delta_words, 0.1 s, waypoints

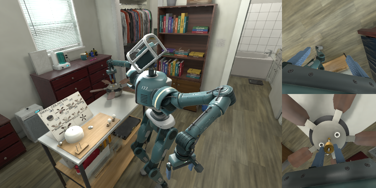R -363 694 1607, 1 100 1, -83 1 -56, 29. L 160 675 427, -1 100 0, -94 -1 -34, 110. Base. Camera 906, -2 49 87, 100 4 0

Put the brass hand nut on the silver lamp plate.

R down 38 tipaway 0 close 29 L right 1 tipaway 0 B500500500
